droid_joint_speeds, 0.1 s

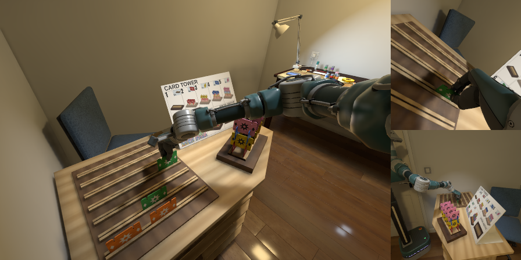R joints 35 70 -56 98 34 -57 71, 528 -408 71, 0 0 -100, 87 -49 0, 0, tips 15 39 124, 24 52 126, 6 52 125, -10 40 60, -21 40 55. Torso joints 764. Base. Camera 253 30 544, 29 -78 -56, -93 -36 2

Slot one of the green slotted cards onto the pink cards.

[0.16, 0.19, 0.14, 0.26, 0.28, -0.26, -0.15, 1.00, 0.000, 0.000, 0.000, 0.000, 0.000, 0.000, 0.000, 0.000, 0.000, 0.000, 0.000, 0.000, -0.004, 0.010, -0.013, 0.000, 0.000, 0.000, 0.00]
